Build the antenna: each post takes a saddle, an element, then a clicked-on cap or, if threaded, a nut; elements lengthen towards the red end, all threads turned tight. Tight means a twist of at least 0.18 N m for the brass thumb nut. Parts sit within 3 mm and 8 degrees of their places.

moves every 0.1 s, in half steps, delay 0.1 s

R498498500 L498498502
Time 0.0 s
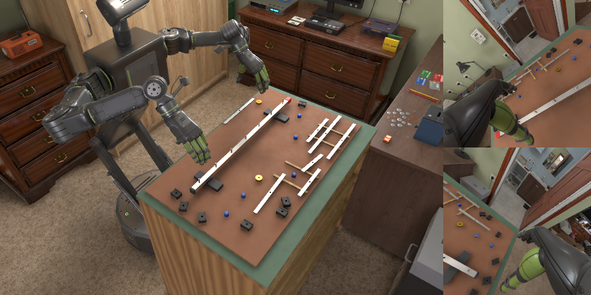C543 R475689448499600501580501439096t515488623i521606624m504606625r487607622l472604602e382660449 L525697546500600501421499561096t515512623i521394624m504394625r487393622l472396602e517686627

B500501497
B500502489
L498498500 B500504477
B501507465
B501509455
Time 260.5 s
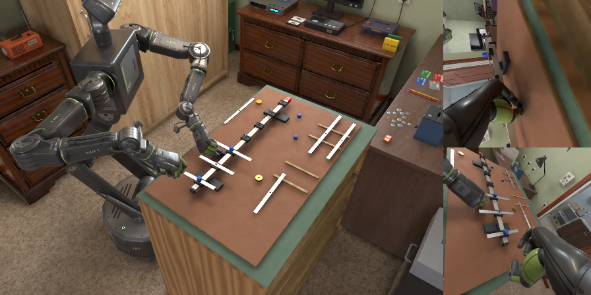C543 R452726455498600501599502513015t518526607i517568607m506543574r490540566l479539560e355679440 L491758514576565500507492599000t515460625i517448626m506457574r490460566l478461559e472696607

L488488510t501491497m500500497r500500497l501500497
L475488519i501509497m500500497r500500497
L466488527m500500497r500500497l501500498
L461486532t500496499i500505499m500500497r500500497l500500498
L472486538500502498500i501504499m500500497r500499498l500499498
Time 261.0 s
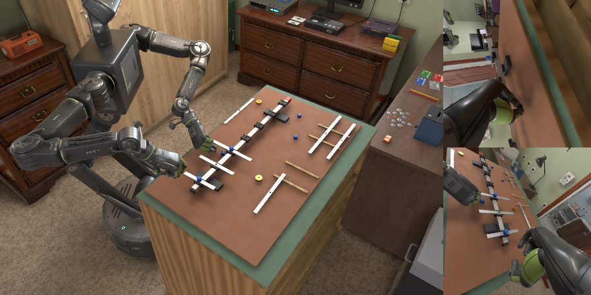C543 R452726455498600501599502513015t518526607i517568607m506543574r490540566l479539560e355679440 L484755519576565499507492599000t515460625i517450625m506456568r490460561l479461555e473695611

L492484546500504498500t501496498i501502499m500500499e509482537
L516482554500508500500t500496498m500500502r499499502l500500501
L535482559500512500500t500495498i500504499m500500502
L548484562500514500500i500504499r500500501l500500501
L552490562500518500500
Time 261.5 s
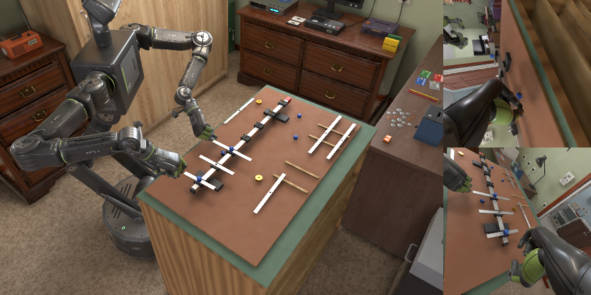C543 R452726455498600501599502513015t518526607i517568607m506543574r490540566l479539560e355679440 L490751533576564492516492598000t514460624i517449626m506456569r490459561l479460555e475689629

R498498502 L556496559500520500500m500500499
L559500556500522500500
L559502554500522500500
L557502555500520500500
L545506545500516500500
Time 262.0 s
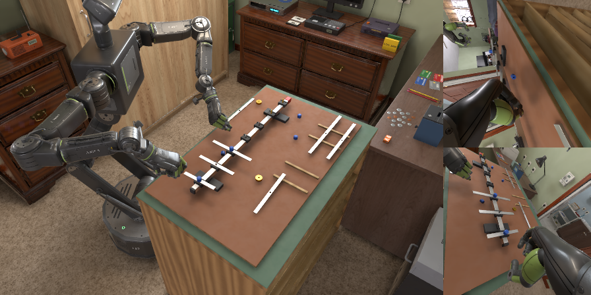C543 R452726455498600501599502513015t518526607i517568607m506543574r490540566l479539560e355679440 L506752548573564477535492593000t514460624i517449626m506456568r490459561l479460555e472681647

L527512528500512502500t501496499i501503499
L513518516
L503522506500502500500
L498520502t500496498i500501499
L498514502t500497499m500500501l500500501
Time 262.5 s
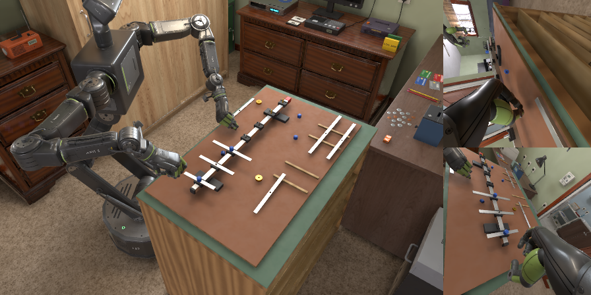C543 R452726455498600501599502513015t518526607i517568607m506543574r490540566l479539560e355679440 L510757552571565473541493591000t515461624i517450625m506456568r490459561l479460555e471683648

L498508502i500499500m500500502r500500501
Li501500500
Li500499500
Li500499500
hold
Lt501498499i500497501m500500501r500500501l501500501
Lt500505500i499489502m500500502r500500502
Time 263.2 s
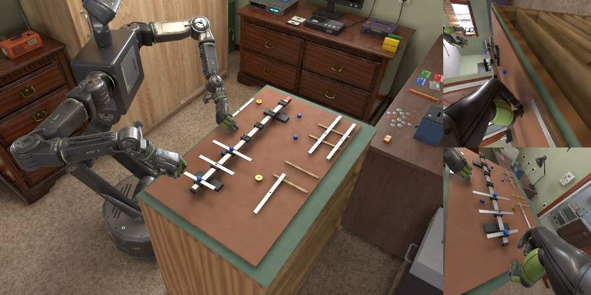C543 R452726455498600501599502513015t518526607i517568607m506543574r490540566l479539560e355679440 L510758552571565473541493591000t514462624i518451625m506456570r490459562l478460556e471684648

Lt500514500i498481502m500500504l500500502
Lt500515500i498480500r500500502
Li498483498r500500502l500500502
Lt500504500
Li499498500
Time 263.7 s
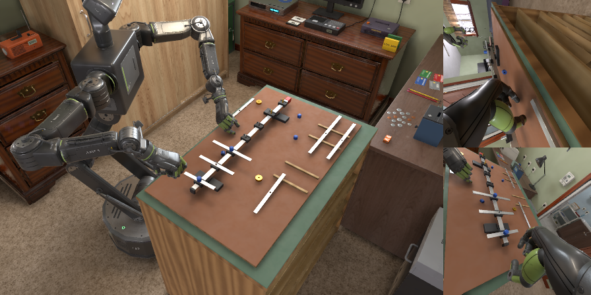C543 R452726455498600501599502513015t518526607i517568607m506543574r490540566l479539560e355679440 L510758552571565473541493591020t515477624i515428625m506457574r490459565l479460559e471684648

Ll500501501
L498492502t500499500i500503500
L498484502i500502500
L498474502500498500500
L498464500500494500500
